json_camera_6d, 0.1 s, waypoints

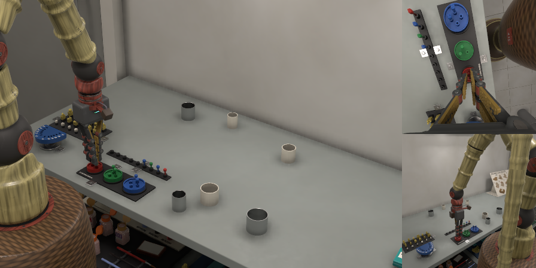R -301 61 1900, -1 87 49, -73 33 -60, 8. Base. Camera 1063, 0 -86 -50
{"arm": {"position": [-0.301, 0.061, 1.900], "rotation": [0.682, 0.366, -0.633, -0.731, 0.329, -0.598], "gripper": 0.008}, "base": [0.000, 0.000, 0.000]}

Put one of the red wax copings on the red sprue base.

{"arm": {"position": [-0.301, 0.061, 1.900], "rotation": [0.682, 0.370, -0.631, -0.731, 0.336, -0.594], "gripper": 0.012}, "base": [0.001, 0.000, 0.000]}
